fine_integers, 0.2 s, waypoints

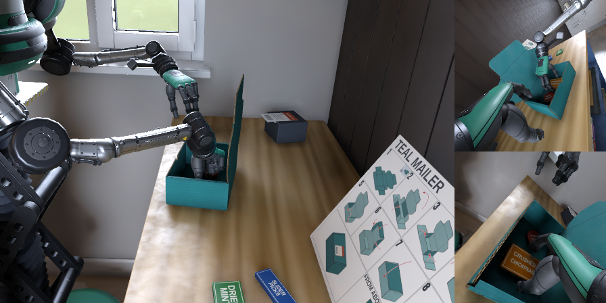R 485 17 869, 5 -1 -100, 15 99 -1, 73, tips 15 3 124, 24 91 125, 7 91 126, -10 41 65, -21 39 59. L 417 227 984, 23 -26 -94, -60 73 -34, 71, tips 15 -4 125, 24 -89 125, 6 -89 125, -10 -40 66, -21 -40 59. Base. Camera 505 -940 1419, 4 90 -43, 100 -2 5
48550,1663,86898,2338,30790,-142,7264,1498,290,12427,2367,9053,12526,652,9056,12558,-1019,4061,6497,-2106,3850,5896,41685,22732,98394,-10041,27957,-4894,7065,1514,-375,12469,2385,-8944,12536,591,-8935,12514,-1013,-4043,6589,-2134,-3956,5941,0,0,0

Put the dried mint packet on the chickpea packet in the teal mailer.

48562,1669,91466,2344,30789,-146,7359,1510,289,12426,2363,9116,12523,647,9020,12559,-1023,4065,6569,-2103,3937,5938,41666,22720,98412,-10040,27955,-4893,7072,1520,-375,12470,2380,-8993,12531,587,-8952,12516,-1021,-4038,6568,-2100,-3962,5947,-3,1,0
